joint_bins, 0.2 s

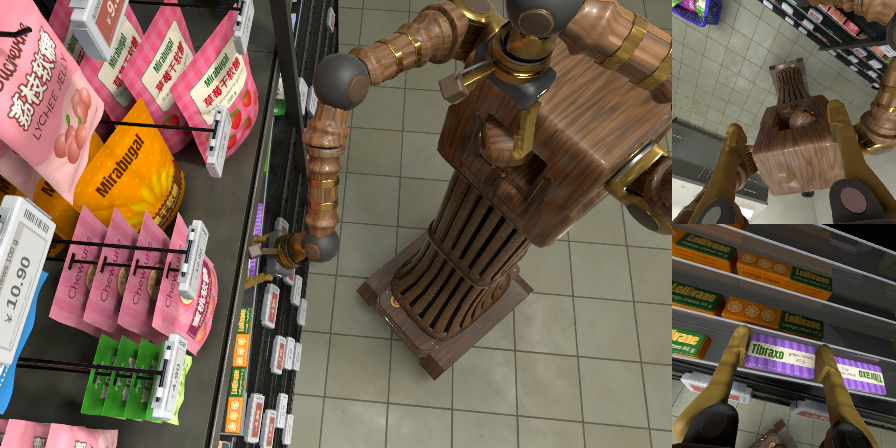R joints 111 2 27 83 -110 -60 134, 636 -216 1137, 59 -52 -61, -66 -75 0, 79. L joints 162 6 69 72 -20 -106 62, 299 8 1599, 0 0 -100, 0 -100 0, 100. Torso joints 628. Camera 715 194 2208, -24 -31 -92, -77 64 -1

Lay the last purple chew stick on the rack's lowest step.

124 127 127 125 126 129 130 173 128 128 128 128 128 128 128 255 128
